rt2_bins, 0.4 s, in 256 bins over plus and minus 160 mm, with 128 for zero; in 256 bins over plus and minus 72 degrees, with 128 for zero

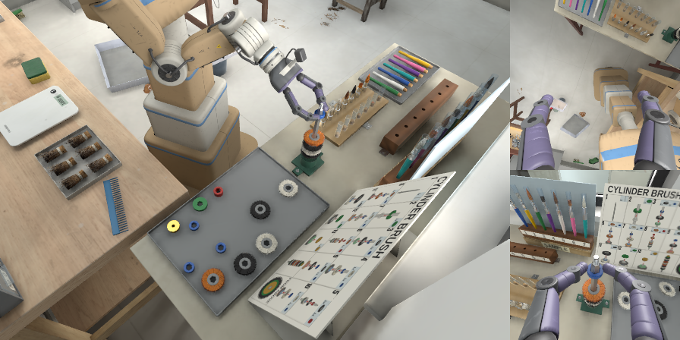R 561 -244 217, 85 -22 -49, -25 -97 0, 21, tips 0 -19 146, 0 19 146. L 421 215 479, 0 0 -100, 0 -100 0, 126, tips 0 75 146, 0 -74 147. Base. Camera 622 -822 804, -20 51 -83, 93 37 1

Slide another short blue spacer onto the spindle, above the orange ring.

0 128 128 80 128 128 128 242 128 130 127 128 126 128 128 128 128 128 128 128 0 128 128 128 128 128 128 128 128 128
